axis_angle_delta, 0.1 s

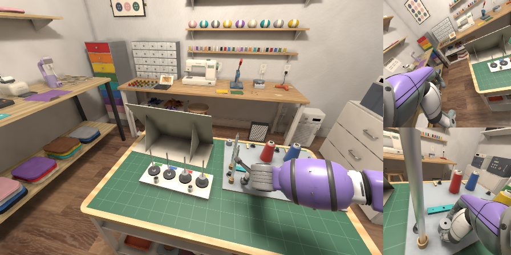R 546 -325 32, 34 19 -92, 47 -88 0, 13, tips 15 27 124, 15 66 125, 6 44 70, -10 41 61. L 401 418 441, 0 0 -100, -100 0 0, 40, tips 15 -9 116, 15 -84 116, 7 -43 74, -10 -40 66. Base. Camera 172 -17 561, 83 -16 -54, -19 -98 0

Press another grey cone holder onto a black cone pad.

right position: -0.1 -0.1 0.6; gripper: 0.0; thumb: 0.1 1.6 -0.4; index: 0.2 -1.4 -0.4; middle: 0.0 0.0 -0.3; ring: 0.0 0.0 -0.3
left position: 0.0 0.0 0.0; gripper: 3.9; thumb: 0.0 0.0 -0.1; index: 0.0 0.0 0.0; middle: 0.0 0.0 0.0; ring: 0.0 0.0 -0.1
base: 0.0 0.0 0.0
